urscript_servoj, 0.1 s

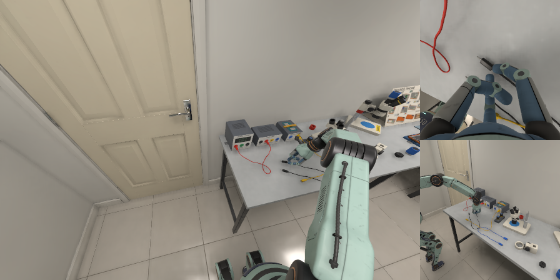R joints 48 66 49 32 71 55, 471 -413 790, 19 38 -90, -42 -80 -43, 21, tips 0 27 99, 12 7 146, -12 7 147. Torso joints 247. Base. Camera 54 192 1498, 70 -16 -70, -22 -98 0
servoj([0.8349, 1.1582, 0.8587, 0.5613, 1.2467, 0.9660])
rq_move(218)
set_thumb([0.000, 0.027, 0.099])
set_index([0.012, 0.007, 0.146])
set_middle([-0.012, 0.007, 0.147])
set_torso([0.247])
set_base([0.000, 0.000, 0.0000])

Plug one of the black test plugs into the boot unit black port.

servoj([0.8317, 1.1609, 0.8644, 0.5629, 1.2384, 0.9611])
rq_move(219)
set_middle([-0.013, 0.007, 0.146])
set_base([0.000, 0.000, -0.0001])
